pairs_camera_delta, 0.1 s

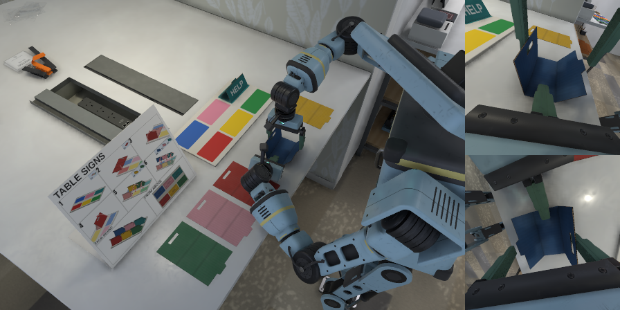R 189 -50 1439, 10 68 72, -86 -30 41, 110. L 154 15 1454, 40 -30 87, 89 35 -29, 0. Base. Camera 1141, 0 -64 -77

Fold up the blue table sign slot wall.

R: position x=+32 y=-4 z=+20 rotation rx=+1.0 ry=-1.2 rz=+1.7 grip=-1 | L: position x=+0 y=+9 z=+8 rotation rx=-1.4 ry=+0.8 rz=+1.2 | base forward=+0 left=+0 turn_left=+0.0
